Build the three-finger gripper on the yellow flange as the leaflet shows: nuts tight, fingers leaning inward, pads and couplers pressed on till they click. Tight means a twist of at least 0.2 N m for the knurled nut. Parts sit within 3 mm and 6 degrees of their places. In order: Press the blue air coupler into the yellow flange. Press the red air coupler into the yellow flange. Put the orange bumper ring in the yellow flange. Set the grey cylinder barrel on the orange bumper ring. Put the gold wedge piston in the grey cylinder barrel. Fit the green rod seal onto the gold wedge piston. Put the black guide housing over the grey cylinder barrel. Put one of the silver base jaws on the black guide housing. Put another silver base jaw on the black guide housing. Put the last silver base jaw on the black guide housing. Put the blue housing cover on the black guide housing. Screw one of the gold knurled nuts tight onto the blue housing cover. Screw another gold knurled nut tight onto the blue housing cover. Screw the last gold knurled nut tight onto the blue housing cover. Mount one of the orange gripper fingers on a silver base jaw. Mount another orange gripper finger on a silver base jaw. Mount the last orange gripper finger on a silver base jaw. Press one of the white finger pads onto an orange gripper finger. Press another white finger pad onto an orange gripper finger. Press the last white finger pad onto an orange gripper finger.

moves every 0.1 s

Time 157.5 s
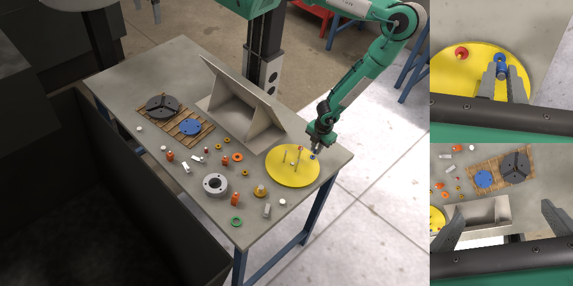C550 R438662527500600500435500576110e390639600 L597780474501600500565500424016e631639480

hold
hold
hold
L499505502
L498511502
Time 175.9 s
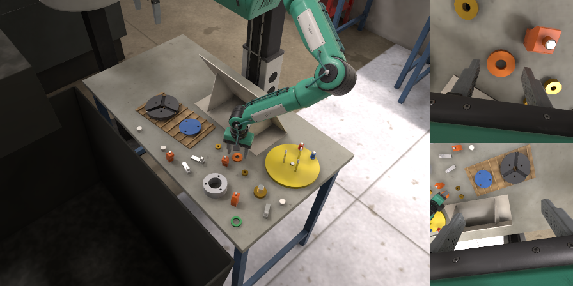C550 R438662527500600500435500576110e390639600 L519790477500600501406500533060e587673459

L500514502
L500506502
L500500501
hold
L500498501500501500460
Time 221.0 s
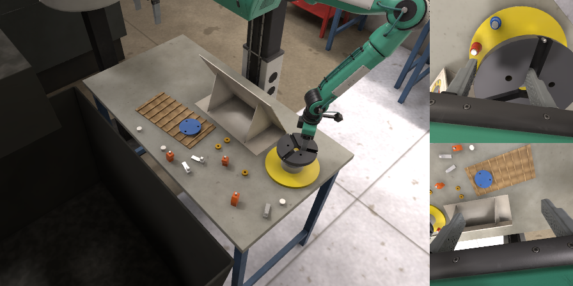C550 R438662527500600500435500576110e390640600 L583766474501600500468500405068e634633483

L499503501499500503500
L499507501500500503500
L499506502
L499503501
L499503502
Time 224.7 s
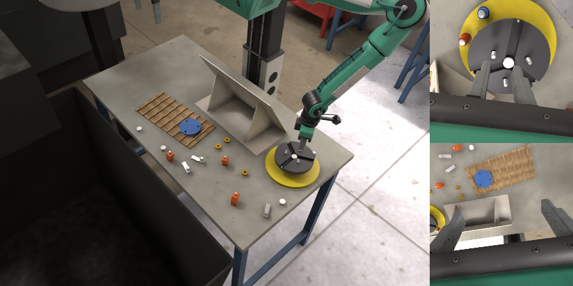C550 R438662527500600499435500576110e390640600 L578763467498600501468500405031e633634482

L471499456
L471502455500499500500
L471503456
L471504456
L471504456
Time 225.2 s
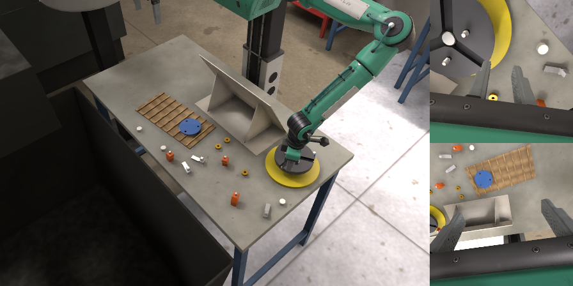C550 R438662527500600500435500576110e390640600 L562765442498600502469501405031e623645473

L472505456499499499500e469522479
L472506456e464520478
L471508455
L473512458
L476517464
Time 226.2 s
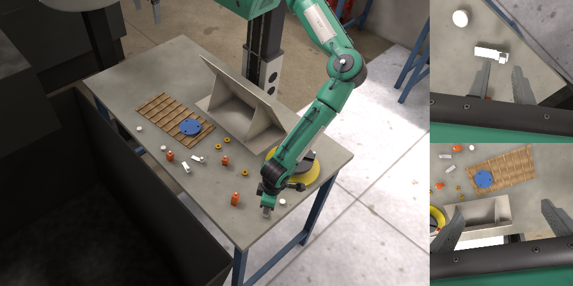C550 R438662527500600500435500576110e390639600 L542780409499600501470501405031e594665459

hold
hold
L500505501500499499500
L500512501
L500517501
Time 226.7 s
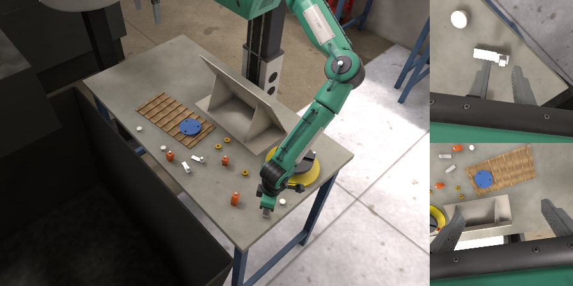C550 R438662527500600500435500576110e390639600 L542783409500600501470501404031e592667459

L500517501
L500514502
L500509501499500500500
L500504502
hold
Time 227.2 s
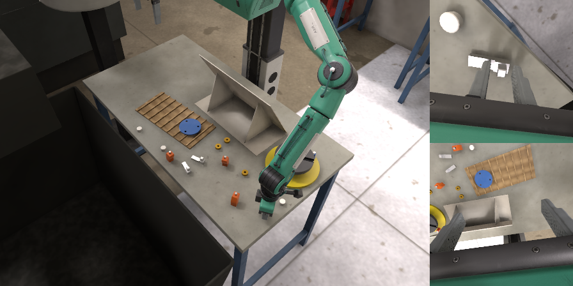C550 R438662527500600500435500576110e390639600 L542790409500600501471501404031e589671459

hold
L501498501500500500470
hold
L500499501
hold
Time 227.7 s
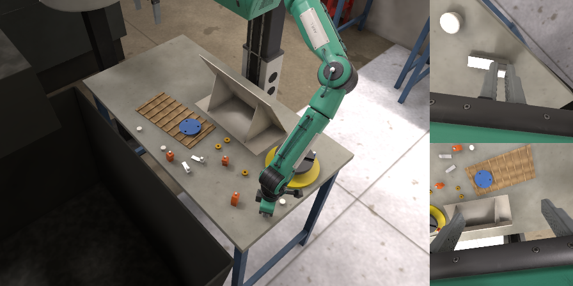C550 R438662527500600500435500576110e390639600 L542790409500600501471501404011e589671460

hold
hold
L500487502e502491498
L501474504500501500500
L505462511500505500500
L509457522500510500500
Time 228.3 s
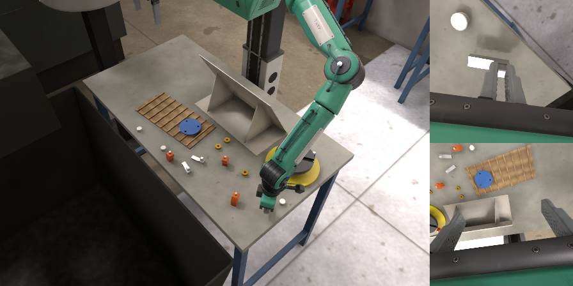C550 R438662526500600500435500576110e390639600 L542781410500600501467501405011e594664459

L513460531500512500500
L516466539501514500500
L518474543501515500500
L519479545501515500500
L520483547501515500500
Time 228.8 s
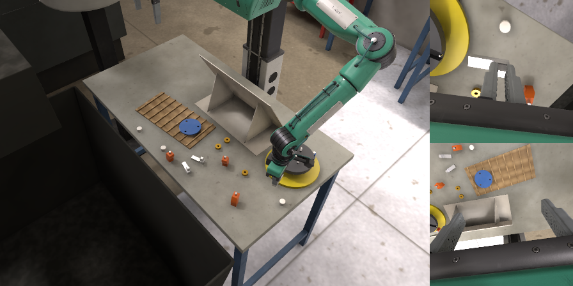C550 R438662527500600500435500576110e390639600 L551765430500600500445500417011e614651467

L520486548500515500500
L520490548500514500500
L519495545501513500500
L516505536501509500500
L510513525500505500500
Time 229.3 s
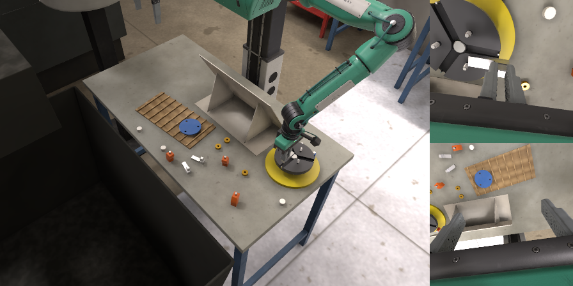C550 R438662527500600500435500576110e390639600 L561762453500600500427500432011e625642474

L505518514
L501517505500501500500
L500510502
L501502502
L501499502
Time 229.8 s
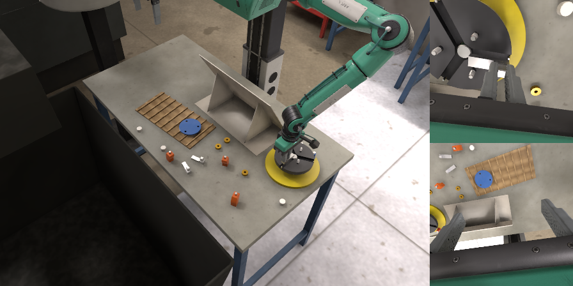C550 R438662526500600500435500576110e390640600 L562769456500600501425500434011e623645473

hold
hold
L500504501500499499500
L501508501
L501508501500499499500
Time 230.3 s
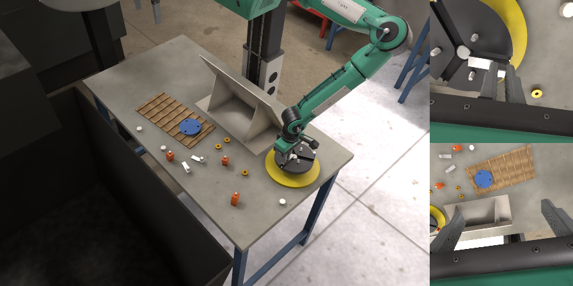C550 R438662527500600500435500576110e390640600 L562771456501600501426501433011e622646472

L501504501
L500502501
L500502502499500500500
hold
hold
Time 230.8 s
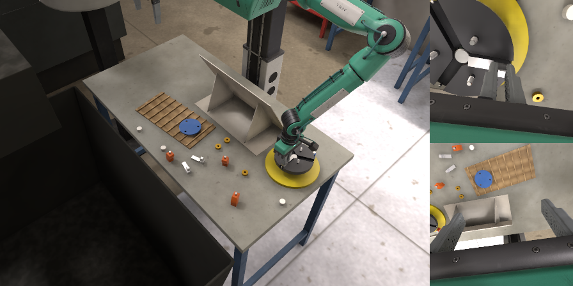C550 R438662527500600500435500576110e390639600 L563773456501600500426501433011e621647471

hold
L500502501
L500505501
L500505501
L500503501
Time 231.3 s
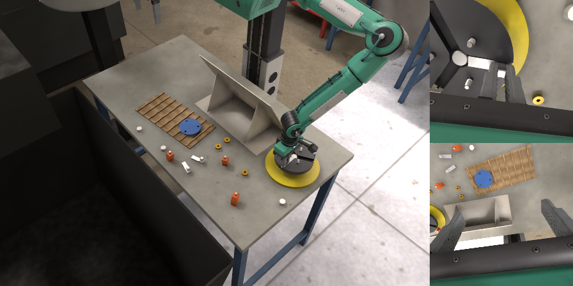C550 R438662527500600500435500576110e390639600 L562775456501600500426501433011e620649471

hold
hold
L500500502500500500514
L500500502500500500511
hold
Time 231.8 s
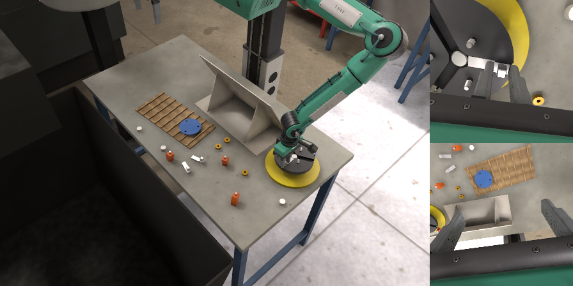C550 R438662527500600500435500576110e390640600 L562776456501600500426501433022e620649470

hold
L500496502
L500486502
L498475502500500500508
L490471503
L478475506500498500500
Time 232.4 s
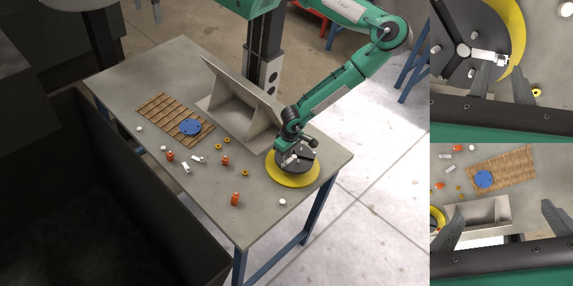C550 R438662527500600500435500576110e390639600 L561768456501600500426501433030e623645473

L463483508500496500500
L452492510500495500500
L447498511500494500500e469520480
L447501511500493500500e463521479
L447503511500494500500e460521480
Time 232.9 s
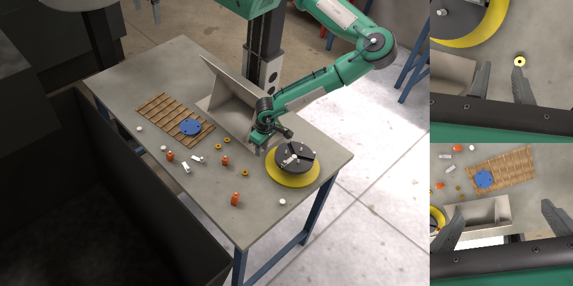C550 R438662527500600500435500576110e390640600 L536764460501600500433501426030e611653465

L448505512500494500500
L447504512500493501500
L447504512500493501500
L448505512500494500500
L448506511500494500500
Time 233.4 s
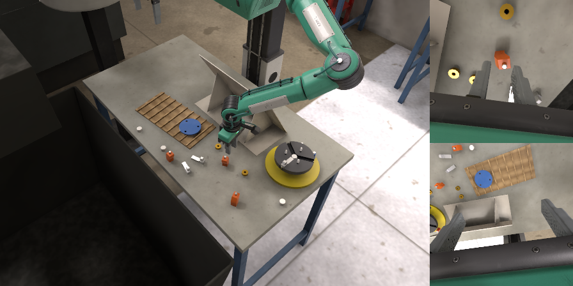C550 R438662527500600500435500576110e390639600 L508767466501600501442501418030e588665458

L448508511500493501500e451520494
L450511511499493501500e450519497
L456516510499495500500
L466520508500497500500
L480521505
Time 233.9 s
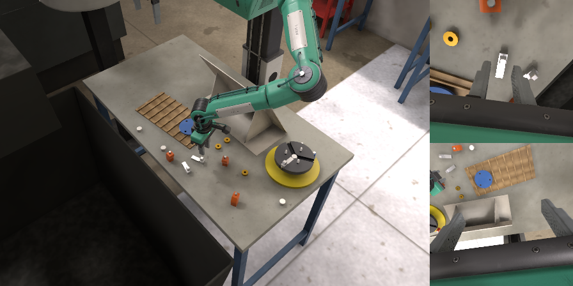C550 R438662527500600500435500576110e390639600 L484775471501600501451501413030e565675457

L492519503
L499511501499500501500
hold
hold
hold
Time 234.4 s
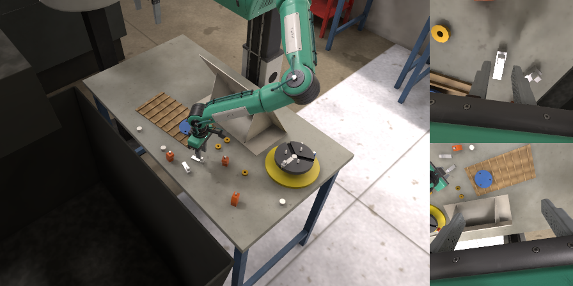C550 R438662527500600500435500576110e390639600 L482780471500600501451501413030e562679458

L501509502
L501519502
L501522502
L500517501500500501500
L500510502
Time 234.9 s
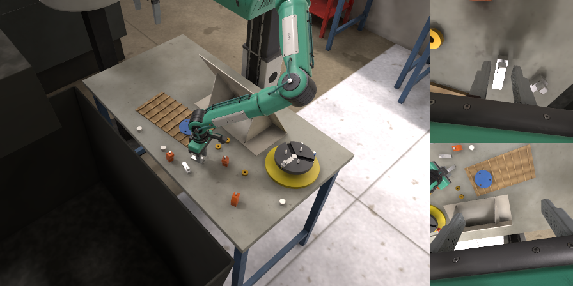C550 R438662527500600500435500576110e390639600 L482789471500600501451501413030e560683460

hold
hold
L501498501500500500470
hold
L500499501
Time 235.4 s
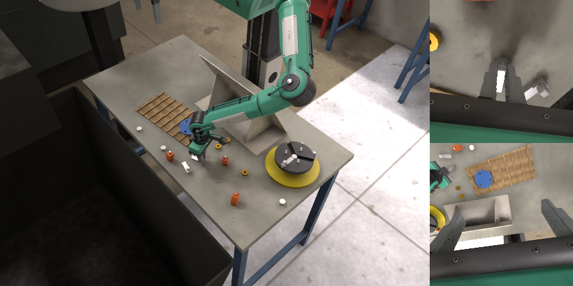C550 R438662527500600500435500576110e390639600 L482789471499600501451501413012e560683460

hold
hold
hold
L500486501
L501472501
L503459501e510478491
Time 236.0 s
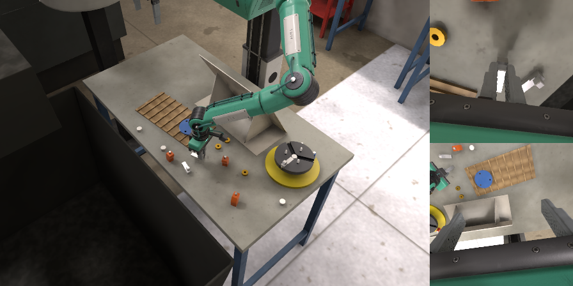C550 R438662527500600500435500576110e390639600 L482782471499600501451500413011e562681459

L507451502500499500500
L514448501500498500500
L521450500500498499500
L529456499500498499500
L537462498500498500500
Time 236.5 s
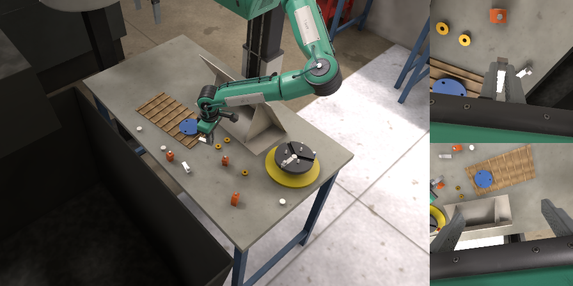C550 R438662527500600500435500576110e390639600 L493757470500600500454500411011e576667455

L543470497500498500500
L548477497501497500500
L551483497
L552487497500498499500
L552488497500498499500
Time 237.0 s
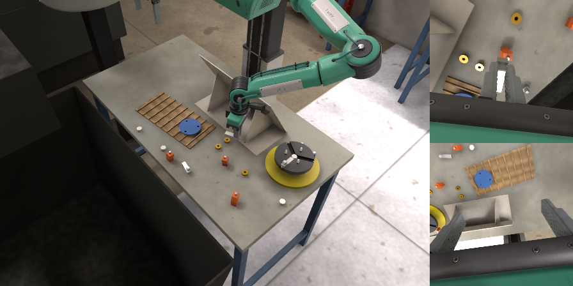C550 R438662527500600500435500576110e390639600 L519747468500600501458501409011e602655461

L552488497500497500500
L552488497500497500500
L553489497
L553489497500498500500
L553488496500497500500
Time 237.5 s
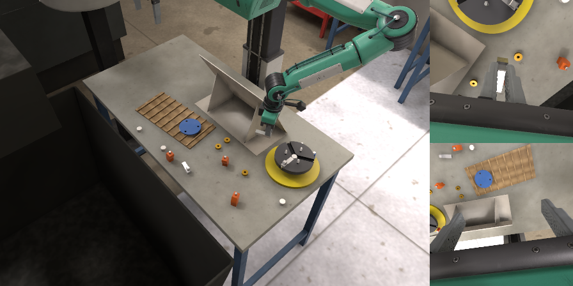C550 R438662527500600500435500576110e390639600 L547742465499600501462501408011e626641475

L552488497e535477534
L552489497500498499500
L552493497500497500500
L553499496500497500500
L549511497
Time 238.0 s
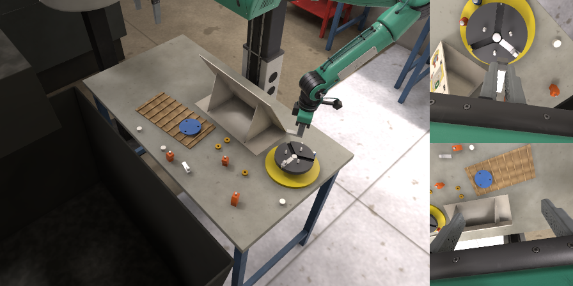C550 R438662527500600500435500576110e390639600 L575739462499600501466501406011e642629493

L543523498499498499500
L532536498499498499500
L522543498e491512484
L513544499500499500500e487519479
L506539500
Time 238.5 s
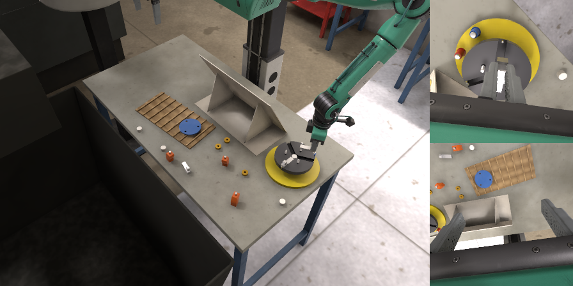C550 R438662527500600500435500576110e390640600 L588760461500600501469501405011e639631490

L503531502
L501521503
L500510503
hold
hold
hold
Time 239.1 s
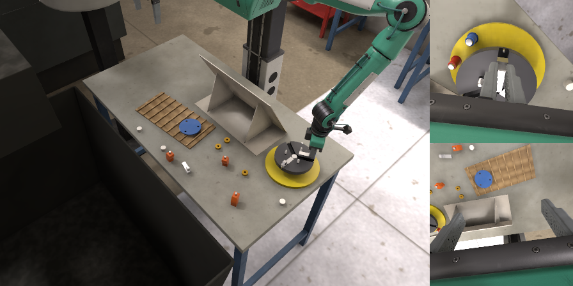C550 R438662527500600500435500576110e390639600 L589769461500600501469501405011e635635484

L499503501
L499508500500501499500
L500508501
L500505501500500500500
L500503502
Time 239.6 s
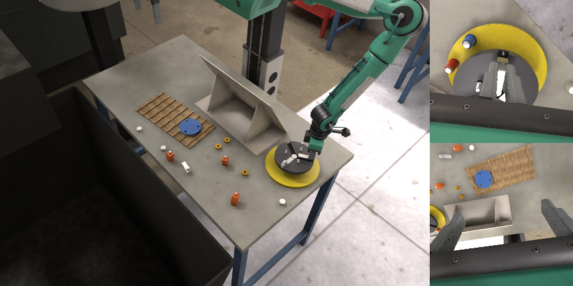C550 R438662527500600500435500576110e390640600 L588772461501600501468501405011e632637481

L500502502
hold
hold
hold
L500502501
L500505501
